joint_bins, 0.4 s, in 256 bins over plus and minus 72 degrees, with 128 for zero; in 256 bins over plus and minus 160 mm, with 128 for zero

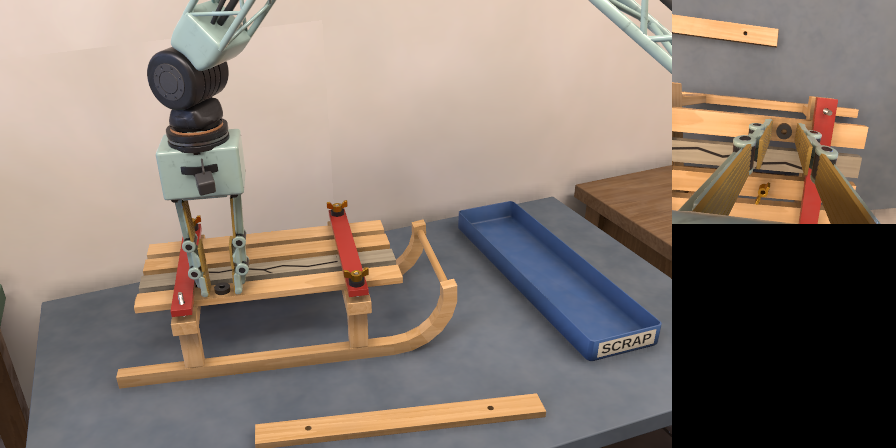R joints -26 46 92 0 42 -121, 786 376 172, -1 0 -100, 54 84 0, 40. Torso joints 146. Base. Camera -97 773 764, 72 -52 -47, -61 -79 -5

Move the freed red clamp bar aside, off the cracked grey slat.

128 126 127 128 130 128 69 128 128 128 128
